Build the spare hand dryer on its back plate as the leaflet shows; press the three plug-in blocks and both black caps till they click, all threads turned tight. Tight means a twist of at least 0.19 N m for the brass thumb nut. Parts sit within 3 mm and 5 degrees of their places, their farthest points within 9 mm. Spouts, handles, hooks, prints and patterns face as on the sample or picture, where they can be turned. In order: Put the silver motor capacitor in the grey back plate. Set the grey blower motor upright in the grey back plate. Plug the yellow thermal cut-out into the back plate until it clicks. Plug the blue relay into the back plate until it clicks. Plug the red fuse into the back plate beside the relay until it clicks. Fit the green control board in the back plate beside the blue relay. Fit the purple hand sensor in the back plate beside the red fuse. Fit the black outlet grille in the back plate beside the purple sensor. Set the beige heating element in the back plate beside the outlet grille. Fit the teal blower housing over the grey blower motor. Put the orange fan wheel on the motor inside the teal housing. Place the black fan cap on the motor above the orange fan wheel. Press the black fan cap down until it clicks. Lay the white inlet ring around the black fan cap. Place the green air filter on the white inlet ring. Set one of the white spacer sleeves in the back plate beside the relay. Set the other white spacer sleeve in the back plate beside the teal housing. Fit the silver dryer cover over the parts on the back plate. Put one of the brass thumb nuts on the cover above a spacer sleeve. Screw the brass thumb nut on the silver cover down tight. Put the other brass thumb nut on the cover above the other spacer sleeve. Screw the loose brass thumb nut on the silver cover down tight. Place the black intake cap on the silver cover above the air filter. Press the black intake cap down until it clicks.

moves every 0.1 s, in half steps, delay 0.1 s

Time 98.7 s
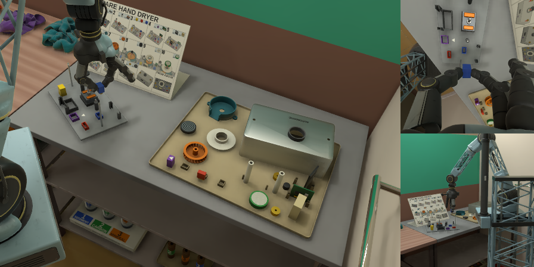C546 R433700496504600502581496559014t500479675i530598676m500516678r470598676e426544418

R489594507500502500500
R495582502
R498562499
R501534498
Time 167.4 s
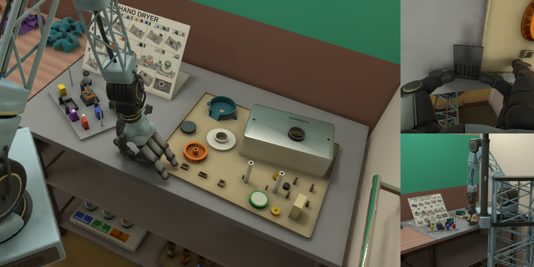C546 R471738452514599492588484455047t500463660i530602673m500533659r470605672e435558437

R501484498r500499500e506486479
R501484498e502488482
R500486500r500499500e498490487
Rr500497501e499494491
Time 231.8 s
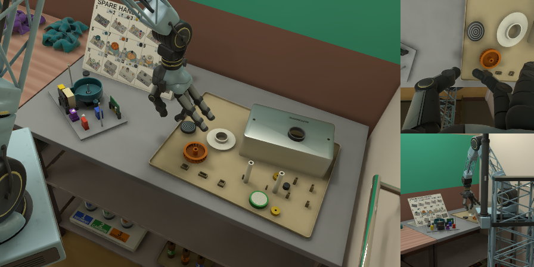C546 R495707473503600492590493458023t500474676i530621660m500520677r470624657e431553431

R577540452507506498500t500506498i500503498m500494498r500500499e562520495
R562556459505504498500t500515495i500499501m500480492r500499501e563528502
R539562474t500501500i500503497m500502501r500505496
R519556488503502499500m500509503r500505496
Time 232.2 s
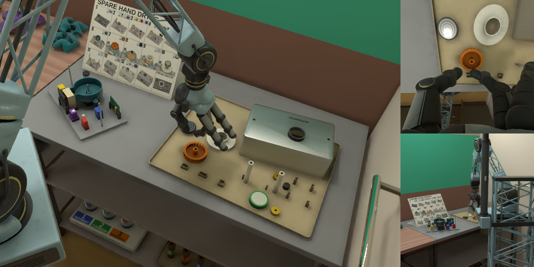C546 R511715463503600496589496454010t500479674i530622659m500512675r470619662e444557430

R505534498t500494503r500505496
Ri500504496r500503497
hold
Rr500502498
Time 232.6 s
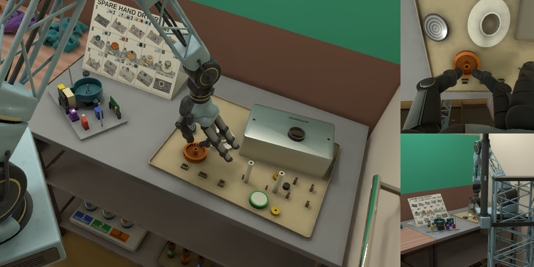C546 R514723462503600497588496454020t500477676i530621660m500520678r470623658e449561432

R500502500i500503497
R500518500r500504496
R498534499501500498500
R501542498
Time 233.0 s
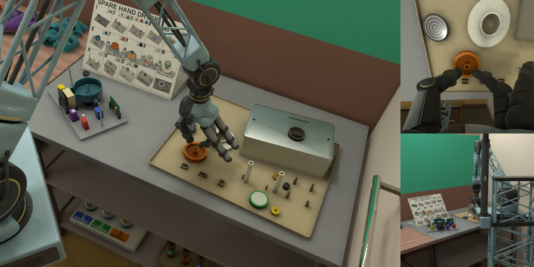C546 R514724462504600498588496454021t500477676i530621661m500521678r470622659e450561432

R501536498i500503497
R501522498500500500500
hold
Ri500503497
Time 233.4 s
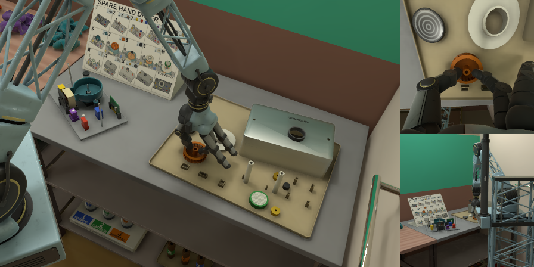C546 R514731462504600497588495454021t500477676i530619662m500521678r470622659e453565435

hold
Rt500502500i500506495m500499500r500503498
Rt500505500m500496500
hold
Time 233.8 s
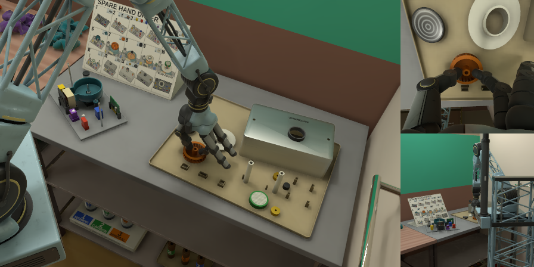C546 R514731462504600498588495454021t500477676i530618663m500521678r470623659e453565435

Rt500505500m500496500
Rt500501499m500498499
Rt500504498i500499501m500493497r500497503
Rt500507497i500494505m500487495r500493506
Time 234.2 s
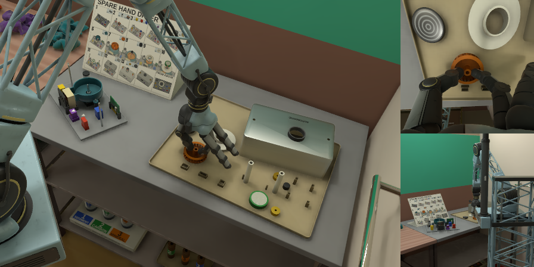C546 R514731462504600498588495454015t500480676i530624657m500519678r470624657e453565435

Rt500509497i500490508m500486495r500493506
Rt500509497r500492506
Ri500492506r500492506
Ri500492505r500492506
